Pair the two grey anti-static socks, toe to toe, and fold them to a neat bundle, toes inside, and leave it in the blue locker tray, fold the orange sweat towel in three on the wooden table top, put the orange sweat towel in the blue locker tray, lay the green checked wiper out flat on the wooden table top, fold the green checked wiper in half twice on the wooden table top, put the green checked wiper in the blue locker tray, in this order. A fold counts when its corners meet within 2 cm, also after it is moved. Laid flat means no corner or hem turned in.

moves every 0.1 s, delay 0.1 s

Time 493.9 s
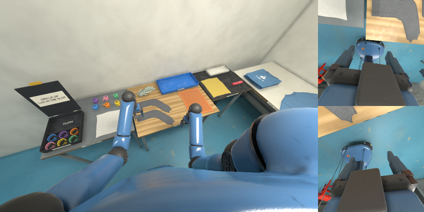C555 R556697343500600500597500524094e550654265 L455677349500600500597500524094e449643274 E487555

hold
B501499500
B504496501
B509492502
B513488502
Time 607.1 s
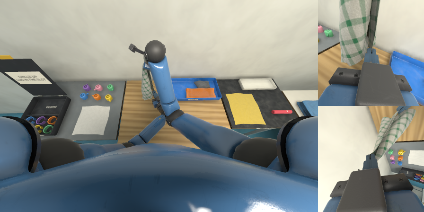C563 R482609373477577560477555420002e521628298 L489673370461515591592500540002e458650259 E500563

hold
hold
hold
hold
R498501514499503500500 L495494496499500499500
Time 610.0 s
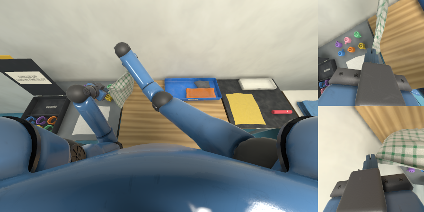C563 R455636398499587550451543424002e504605309 L418636346500579562581536455002e440650261 E500563

hold
hold
hold
hold
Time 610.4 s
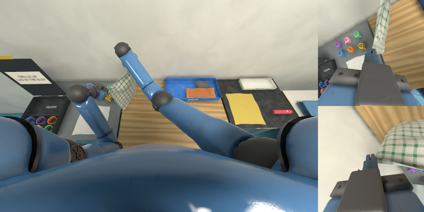C563 R455636398499587549451543424002e504605309 L418637346500579562582536455002e440650261 E500563

hold
hold
hold
hold
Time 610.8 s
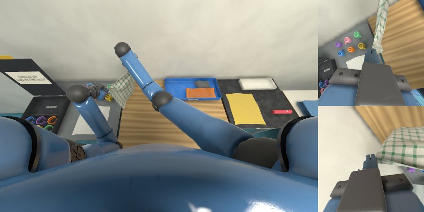C563 R455636398499587550451543424002e504605309 L418637346499579562582536455002e440650261 E500563

hold
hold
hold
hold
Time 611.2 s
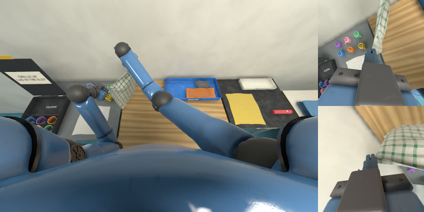C563 R455636398499587550451543424002e504605309 L418637346499579562582536455002e440650261 E500563

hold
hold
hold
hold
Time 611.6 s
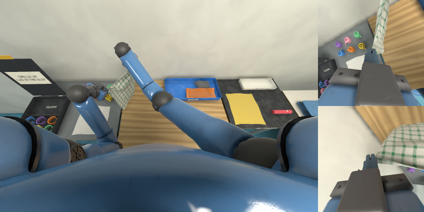C563 R455636398499587550451543424002e504605309 L418637346499579562582536455002e440650261 E500563

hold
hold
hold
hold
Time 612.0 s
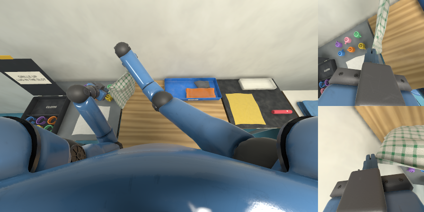C563 R455636398499587550451543424002e504605309 L418637346499579562582536455002e440650261 E500563

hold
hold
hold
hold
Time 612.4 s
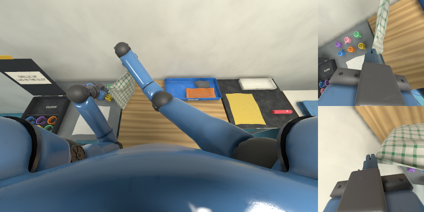C563 R455636398499587550451543424002e504605309 L418637346499579562582536455002e440650261 E500563

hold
R506509491498500500500 L506509490496500500500
R513520481496500500500 L514520481493500500500
R521529474495501500500 L520528474490500500500
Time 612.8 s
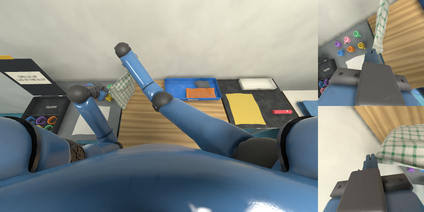C563 R457639395499588548451541423002e507610306 L420640343499581559582534454002e442651257 E500563

R525533470494501500500 L525533470489500500500
R528535471 L528534471491500500500
R530534474 L530534474494500500500
R531534476 L531534476496501500500
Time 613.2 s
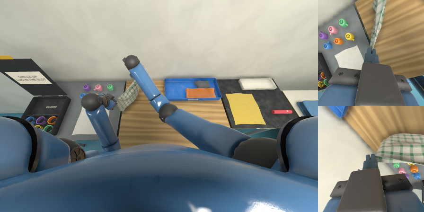C563 R468654383499591542451537421002e516627297 L431654331499588547582528450002e448651240 E500563

R532534476498500500500 L532533476496501500500
R533532476494500501500 L533531476496499501500
R533530477490499502500 L533530476496499503500
R533529477487499503500 L533529476496499505500
